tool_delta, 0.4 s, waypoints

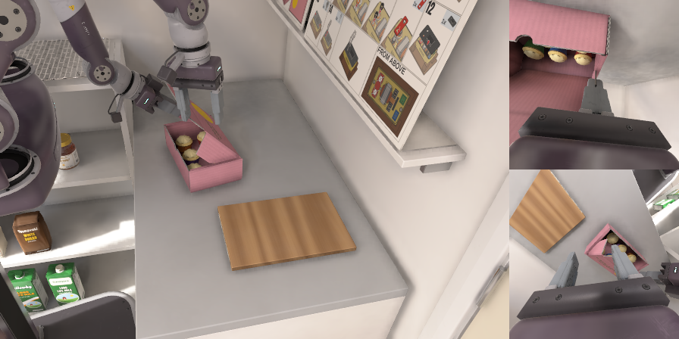R -91 456 742, 9 100 1, -97 9 25, 62. L -184 571 952, 69 64 32, -39 -3 92, 2. Base. Camera 683, 2 63 78, 100 -4 0

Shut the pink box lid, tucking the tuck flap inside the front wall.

R458513487493500466518 L500500501500500500498 B500500500
